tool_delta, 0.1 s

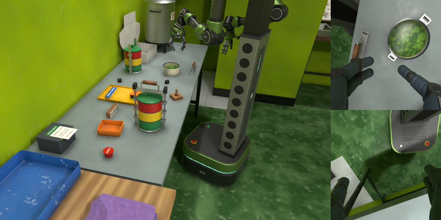R 517 654 2012, 0 100 0, -56 0 -83, 126, tips 0 -75 146, 12 74 147, -12 74 147. L 112 595 1828, 14 99 -3, -99 14 -1, 42, tips 0 30 145, 12 -29 146, -12 -29 146. Base. Camera 1566, 2 52 85, 100 -3 0

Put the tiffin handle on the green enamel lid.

R500500500t500500500i500499500m500500500 L493431543504501518501t500500500i500499500m500499500 B500500500
